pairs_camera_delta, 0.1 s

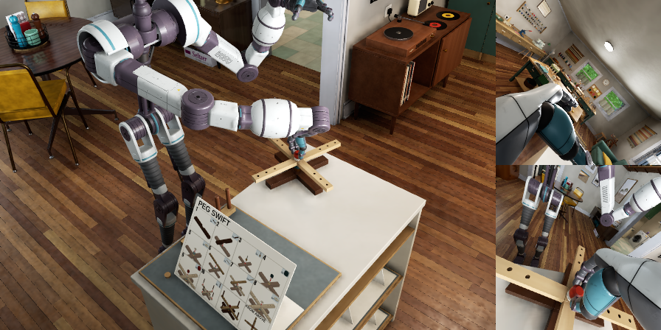R 209 -52 1950, 7 78 63, -39 -56 73, 21, tips 22 37 153, 33 80 154, 9 77 154. L 262 -609 1922, 3 72 -69, -100 7 4, 119, tips 21 14 152, 30 -130 154, 6 -130 154. Base. Camera 1329, -6 -77 -64

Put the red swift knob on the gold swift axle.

R: position x=+0 y=-1 z=+1 grip=-15 thumb thumb_x=+4 thumb_y=+34 thumb_z=-13 index index_x=-2 index_y=-19 index_z=-7 middle middle_x=-1 middle_y=-13 middle_z=-6 | L: position x=+0 y=+0 z=+0 | base forward=+0 left=+0 turn_left=+0.0
